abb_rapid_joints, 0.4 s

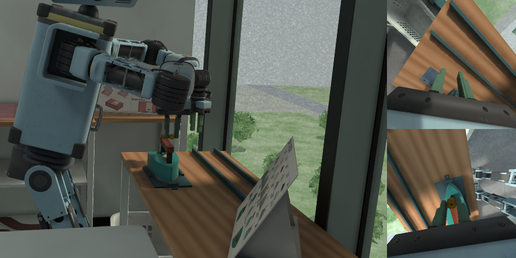R joints 90 37 -85 126 80 -94 -8, 339 -122 983, 0 0 -100, -99 -11 0, 22. L joints 99 41 -101 99 85 -77 -84, 471 208 933, 0 0 -100, 60 -80 0, 28. Torso joints 497. Base. Camera 160 -1873 1394, 14 97 -21, 99 -13 6
T_ROB_R: MoveAbsJ [89.7,36.8,-85.4,125.8,79.6,-93.6,-7.8], vmax, fine, tool0;
T_ROB_R: g_MoveTo 22.4;
T_ROB_L: MoveAbsJ [98.7,41.0,-101.4,99.1,84.7,-76.7,-84.3], vmax, fine, tool0;
T_ROB_L: g_MoveTo 28.4;
Set_torso [497.0];
Set_base [0.0,0.0,0.0];

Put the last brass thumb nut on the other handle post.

T_ROB_R: MoveAbsJ [88.1,30.8,-86.9,122.5,77.0,-92.9,-5.1], vmax, fine, tool0;
T_ROB_R: g_MoveTo 14.1;
T_ROB_L: MoveAbsJ [98.7,41.1,-101.4,99.1,84.7,-76.7,-84.3], vmax, fine, tool0;
Set_base [0.1,-0.1,0.0];
